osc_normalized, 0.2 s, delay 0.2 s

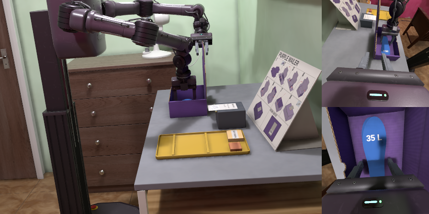R 489 18 38, 0 18 -98, 100 -1 0, 73. L 587 247 224, -3 -81 -59, -100 2 3, 36. Base. Camera 524 -1803 567, -8 95 -29, 99 6 -9

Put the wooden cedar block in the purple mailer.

[-0.008, -0.092, 0.149, 0.016, -0.015, -0.106, -0.33, 0.000, 0.000, 0.000, 0.000, 0.000, 0.000, 0.35, 0.000, 0.000, 0.000]
